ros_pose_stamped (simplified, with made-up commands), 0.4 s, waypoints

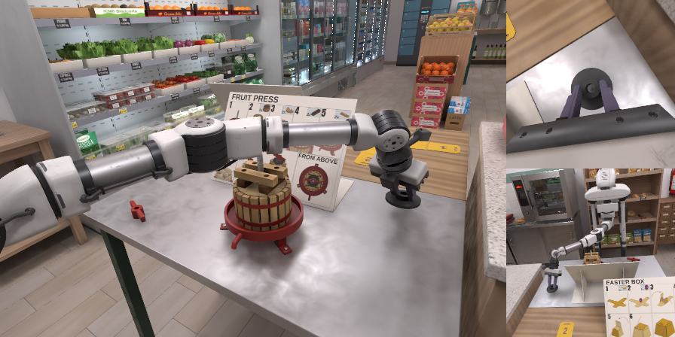R 944 -392 59, 51 -14 -85, -26 -97 0, 33. Camera 241 -484 449, 71 56 -43, 59 -80 -7
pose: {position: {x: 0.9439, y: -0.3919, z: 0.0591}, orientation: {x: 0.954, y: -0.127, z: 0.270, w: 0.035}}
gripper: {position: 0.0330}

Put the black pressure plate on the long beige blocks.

pose: {position: {x: 0.8830, y: -0.3231, z: 0.1746}, orientation: {x: 0.954, y: -0.121, z: 0.272, w: 0.034}}
gripper: {position: 0.0203}
